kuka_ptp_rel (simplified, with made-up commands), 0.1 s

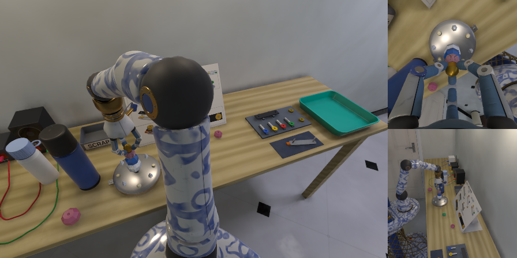R joints 58 13 47 110 -11 61 -174, 437 -114 1046, 1 -1 -100, -98 22 -1, 21, tips 0 -19 147, 17 9 146, -16 9 146. Torso joints 535. Base. Camera -11 86 1562, 43 -57 -70, -80 -60 0

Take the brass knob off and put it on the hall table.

PTP_REL {A1 3.79, A2 1.21, A3 4.85, A4 0.11, A5 -1.86, A6 0.38, A7 -0.03}
GRIP(6.5)
